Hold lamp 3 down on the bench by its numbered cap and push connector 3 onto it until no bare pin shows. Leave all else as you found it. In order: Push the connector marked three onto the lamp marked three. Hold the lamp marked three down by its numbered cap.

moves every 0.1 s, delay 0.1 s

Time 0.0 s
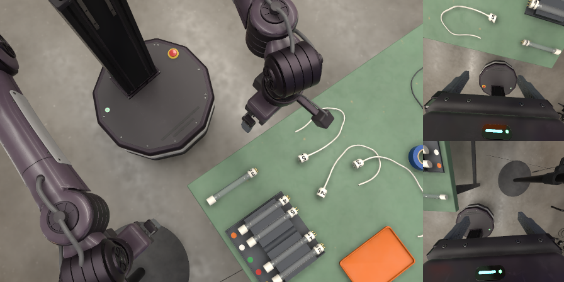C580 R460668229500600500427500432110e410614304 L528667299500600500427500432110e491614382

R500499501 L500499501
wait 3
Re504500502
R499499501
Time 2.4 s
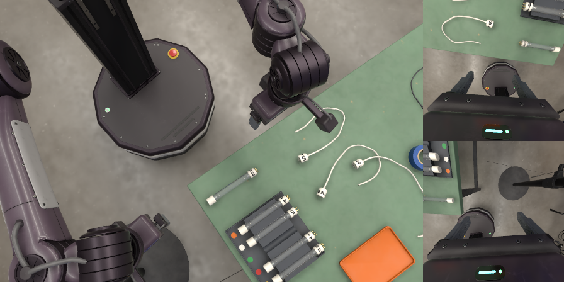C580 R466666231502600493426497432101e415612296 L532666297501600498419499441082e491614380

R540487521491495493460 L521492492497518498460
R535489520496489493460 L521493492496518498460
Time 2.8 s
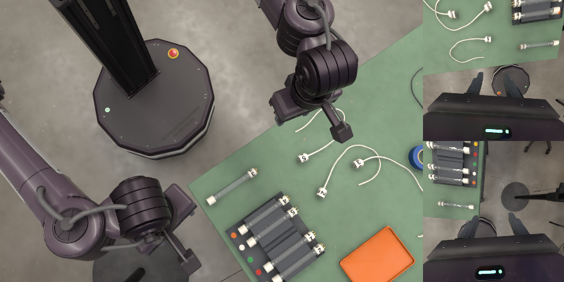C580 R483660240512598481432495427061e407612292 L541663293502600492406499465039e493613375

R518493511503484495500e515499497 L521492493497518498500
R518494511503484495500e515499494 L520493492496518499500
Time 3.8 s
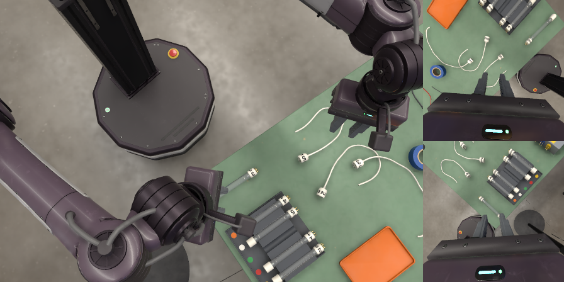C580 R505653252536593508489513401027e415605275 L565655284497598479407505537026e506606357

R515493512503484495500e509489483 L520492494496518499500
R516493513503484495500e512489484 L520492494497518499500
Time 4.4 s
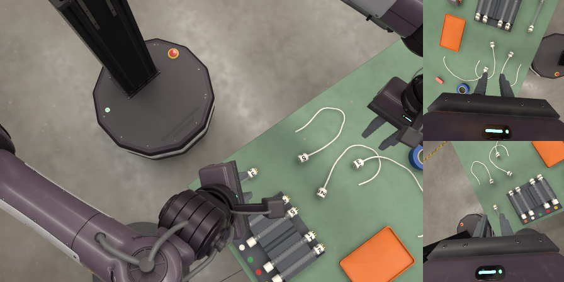C580 R515650259539588527524518405027e420599267 L577651279491596474428512568026e518599351

R514493512502485495500e518485488 L519492493497518498500
R513493511502486495500e517484489 L518492494497517499500
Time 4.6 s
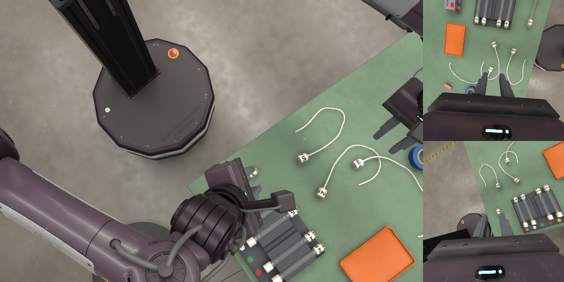C580 R519648261538586534537519409027e424597264 L582650277489596473438514577026e524595350

R510494509502488496500e516485490 L514493496497514499500
R506495506502492497500e512488492 L508495498498509499500
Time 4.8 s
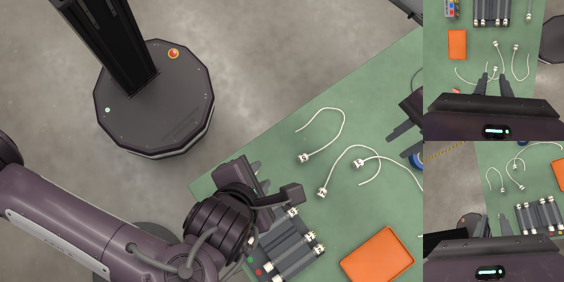C580 R522647264537584540549519415027e428592261 L587648275485595473452517586026e533587348

R502497503501496498500e508492495 L503497500499505499500
hold
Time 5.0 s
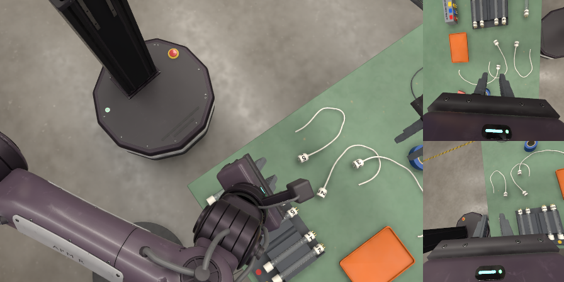C580 R524646265537583543553519418027e429591260 L589648275484595473456518588026e534585348

R498499501
hold
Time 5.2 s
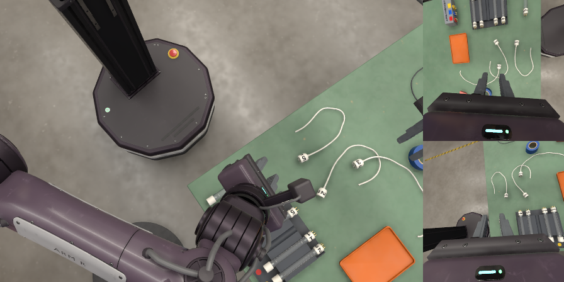C580 R524646265537582543554519418027e429591260 L589647275484595472458519589026e535585348

L498498501
hold
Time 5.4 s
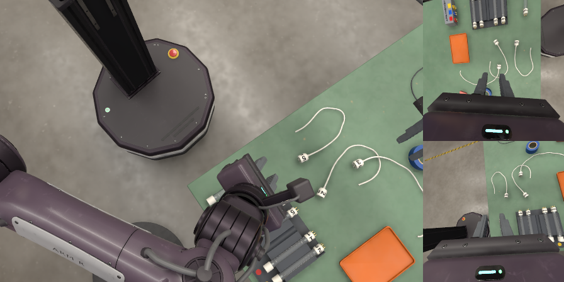C580 R524646265537582543554519418027e429591260 L589647275484595472458519589026e535585348

hold
R498499502 L497497502
hold
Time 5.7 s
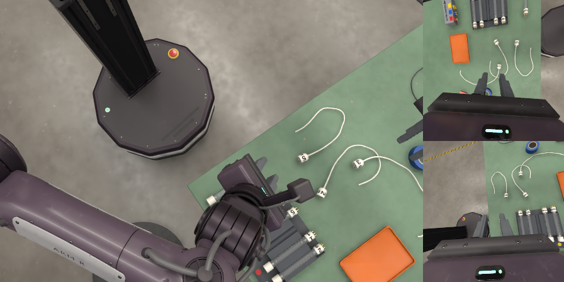C580 R524646265537582543554519418027e429591260 L589647275484595472458519589026e535585348

hold
hold
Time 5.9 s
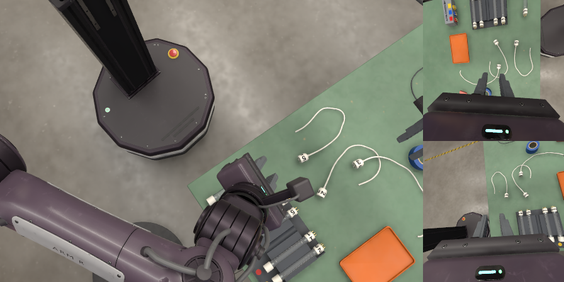C580 R524646265537582543554519418027e429591260 L589647275485595473458519589026e535585348

hold
R499501501 L498501501
R499506501e505504499 L498506501e503504499
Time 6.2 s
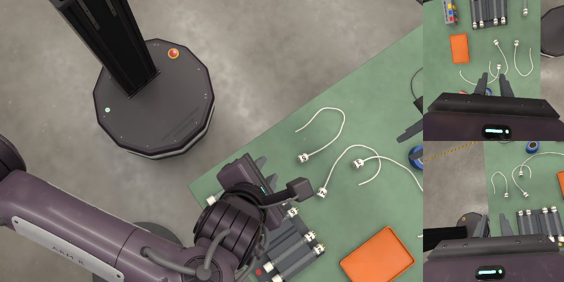C580 R524646265537582543554519418027e429591260 L589647275484595472458519589026e535585348

R499513501e505512499 L497512502e502512499
R499518501e504517499 L497518501e503516499
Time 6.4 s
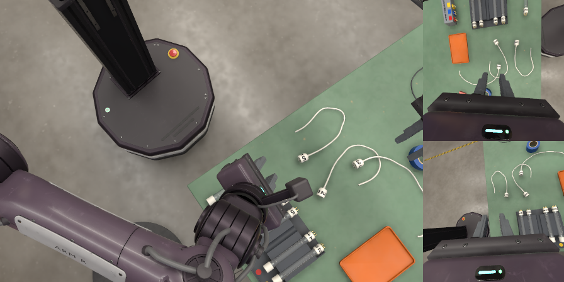C580 R524648265537582543554519418027e429592260 L589649275485595472458519589026e535586348

R499522500e504519500 L499522500e504516500
R498524500e504519500 L499523501e504517500
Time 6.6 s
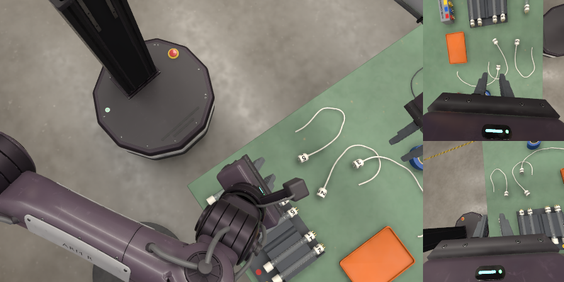C580 R524653265537582543554519418027e429596260 L588654275484595472458519589026e534590348

R499522501e504518500 L498520502e503517500
R498519501e504518500 L498518502e503516500
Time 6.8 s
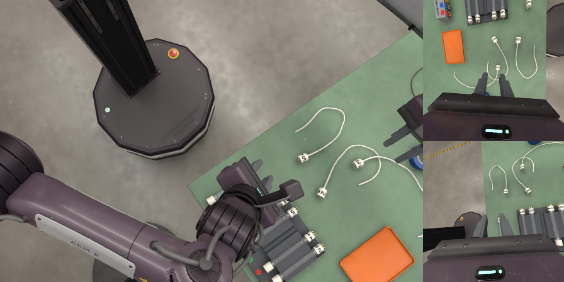C580 R524659265537582543554519418027e429601260 L588660275484595473458519589026e535595348

R498519501e504518500 L498518501e503516499
R499519501e504517499 L498519501e503516499
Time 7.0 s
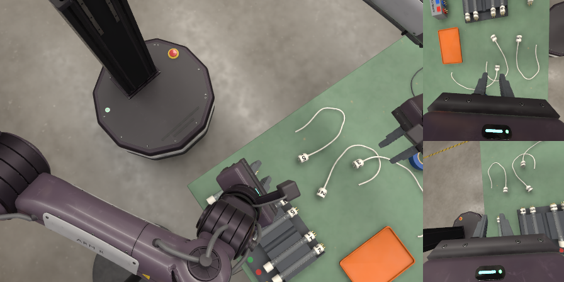C580 R524663265537582543554519418027e429605260 L588664275484595473458519589026e535599348

R499518501e504517499 L498517501e503516499
R499517500e504517499 L499517501e503516499
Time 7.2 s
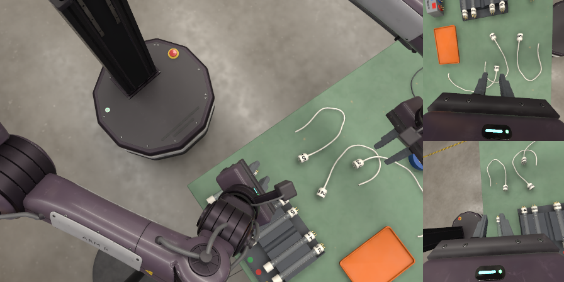C580 R524668265537582543554519418027e429610260 L588669275484595472458519589026e535604348

R498519501e504518499 L499518501e503516499
R498520501e504518500 L498519501e503517499
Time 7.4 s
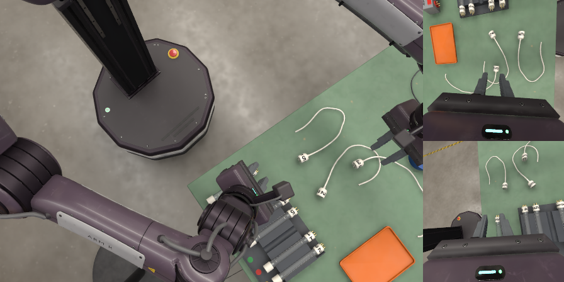C580 R524672265537582543554519418027e429614260 L589673275484595472458519589026e535608348

R499519501e504518500 L498518501e503517499
R499518501e504518499 L498518501e503517499
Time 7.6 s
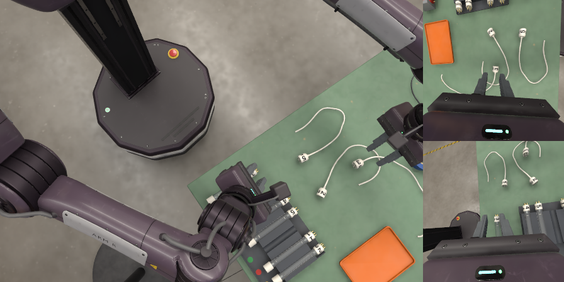C580 R524676265537582543554519418027e429619260 L589677275484595472458519589026e535613348

R499518501e504518499 L498517501e502517499
R499514500e504517499 L498513501e502517499
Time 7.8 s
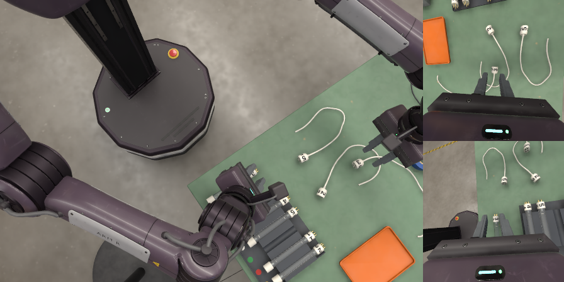C580 R524681265537582543554519418027e429623260 L589682275484595472458519589026e535617348

R499508501e504511498 L498507501e502511498
R499502501e504503499
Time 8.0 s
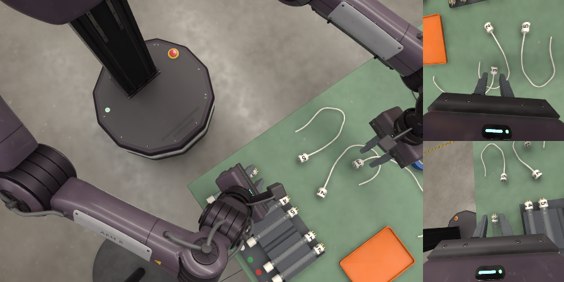C580 R524684265537582543554519418027e429627260 L589685275485595472457519589026e535622348

hold
hold
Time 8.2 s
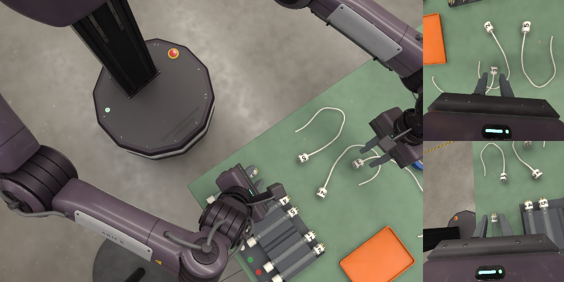C580 R524684265537582543554519418027e429629260 L589685275485595472458519589026e534623348

hold
hold
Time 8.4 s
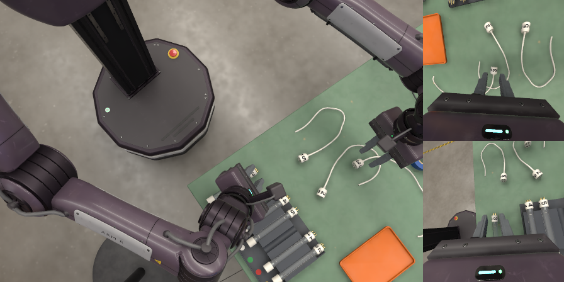C580 R524684265537582543554519418027e429629260 L588685275485595472458519589026e534623348

R499504501 L497504501
R499508502e502497497 L497508500
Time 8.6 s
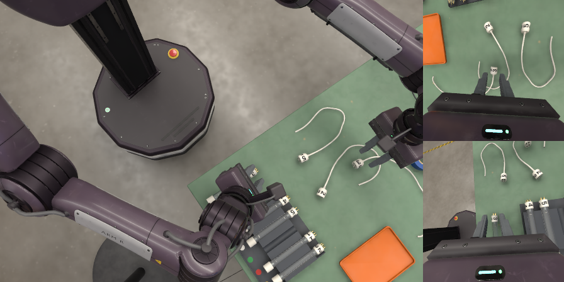C580 R524685265537582543554519418027e429629260 L588686275485595472458519589026e534623348

R498512503e501496495 L496511500
R498513502500500500500e502495495 L497512499
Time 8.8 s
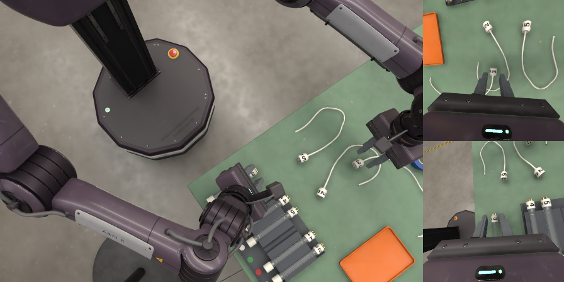C580 R524686266537582543554519418027e429629260 L588688275484595473458519589026e535623348

R497513502e502497497 L498513499
R497511502e502498498 L499511499
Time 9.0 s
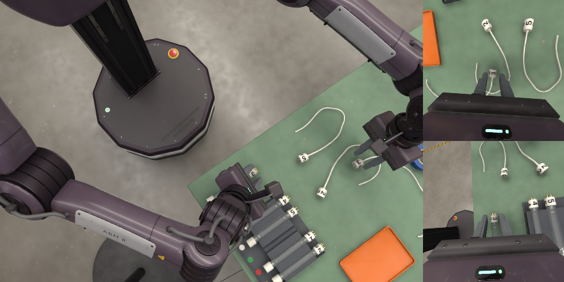C580 R524690266536582543554519418027e428628259 L588691274484595473458519589026e535623348

R498510503 L499509500
R498507502 L499507500
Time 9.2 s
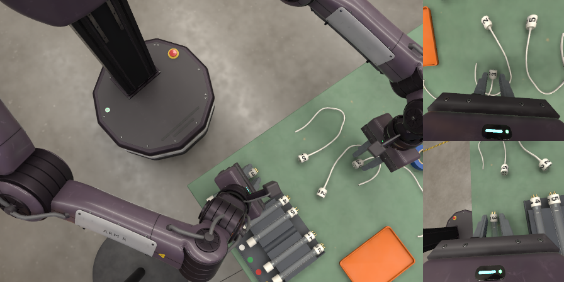C580 R523692266536582543554519418027e428628258 L588693274484595473458519589026e536622348

R498504502 L499503500
R499501501
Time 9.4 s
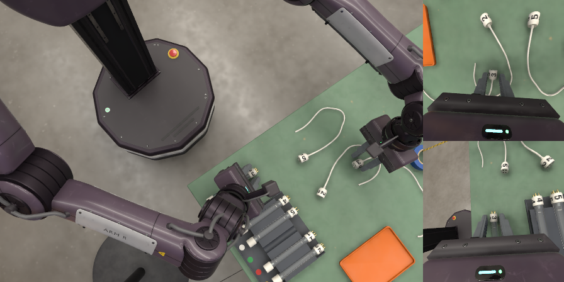C580 R523694267537582543554519418027e428628259 L588695273484595473458519589026e537621348

L498499501
R500499501500500500474 L498499501499500500474
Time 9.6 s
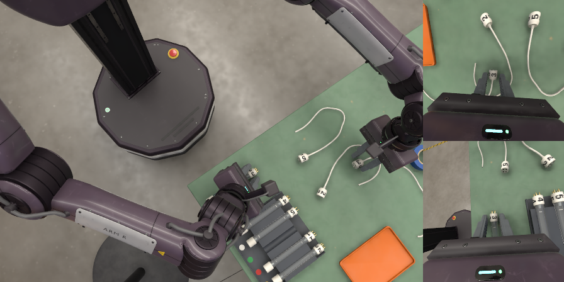C580 R523694267537582543554519418027e428628259 L588695273484595473458519589026e537621348

R499499501
hold
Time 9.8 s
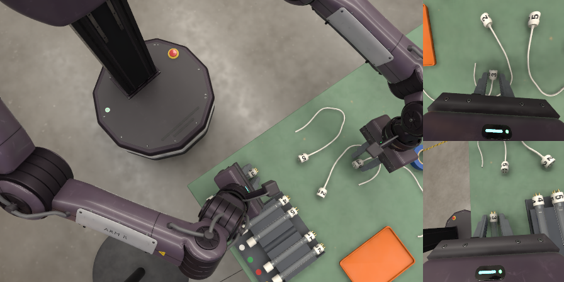C580 R523694267537582543554519418027e428628259 L588695273484595472458519589026e536621348

hold
hold
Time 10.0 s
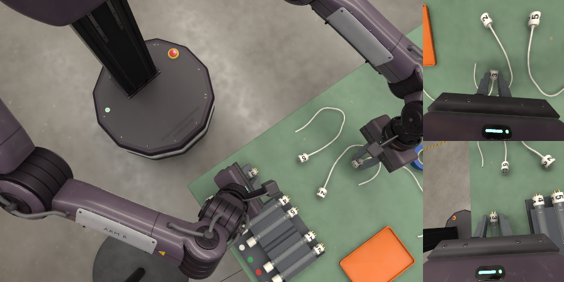C580 R523694267537582543554519418021e428628259 L588695273484595472457519588018e536621348

hold
hold
hold
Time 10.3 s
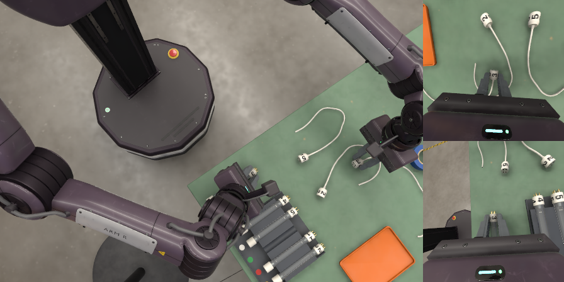C580 R523694267537582543554519418017e428628259 L588695273484595472458519588018e536621348

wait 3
L497500502
hold
hold
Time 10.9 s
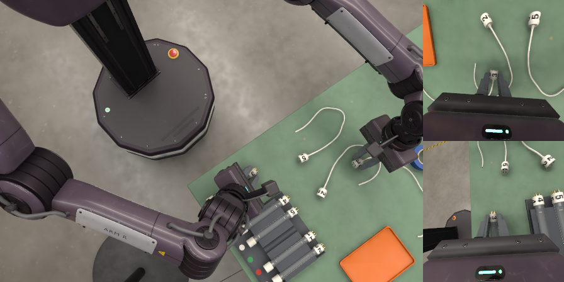C580 R523694267537582543554519418017e428628259 L588695273484595472457519588018e536621348

Le506492498
L497500501e511486498
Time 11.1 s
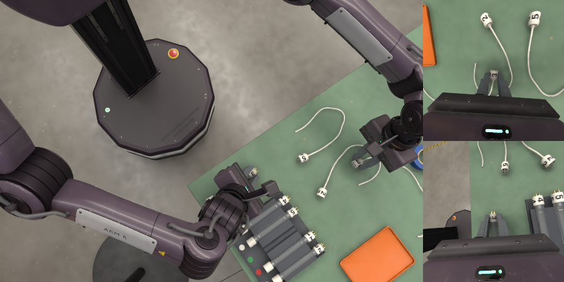C580 R523694267537582543554519418017e428628259 L588695273485595472457520588018e536622348

Le514482497
Le514480497
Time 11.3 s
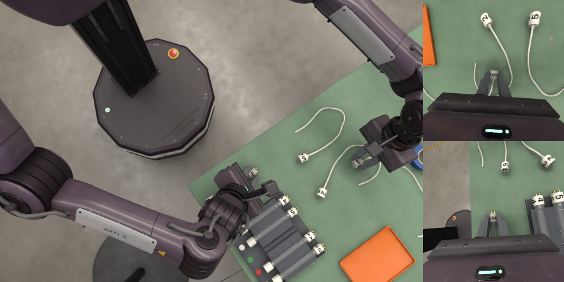C580 R523694267537582543554519418017e428628259 L588695273485595472457520588018e538620349

Le512479495
Le510478493
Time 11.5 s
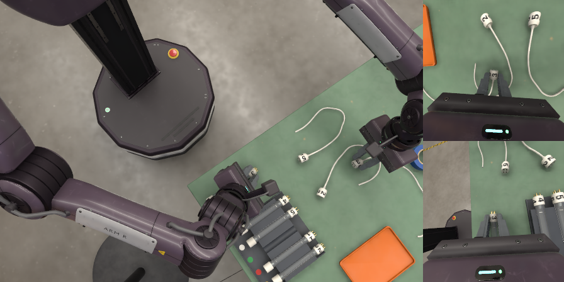C580 R523694267537582543554519418017e428628259 L588695273484595472458520588018e541616348

Le508477491
L498497502
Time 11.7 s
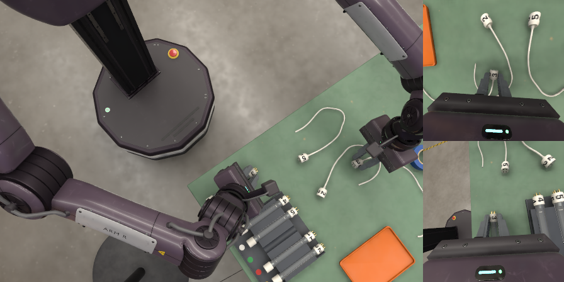C580 R523694267537582543554519418017e428628259 L588695273484595472457519588018e543612347

R500499500499500500500 L497491503
R499499500498500499500 L494481504
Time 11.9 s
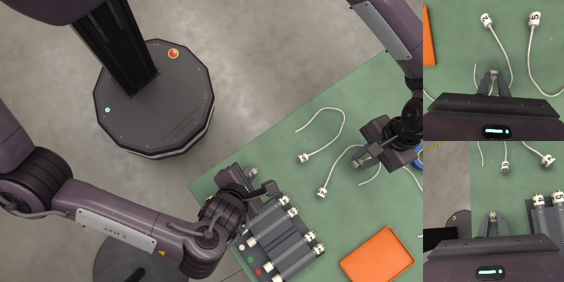C580 R523694267537582543554519418017e428628259 L588695273484595472457519588018e544608346

R498499501497500498500 L484473508
R498499502497500498500 L476475513
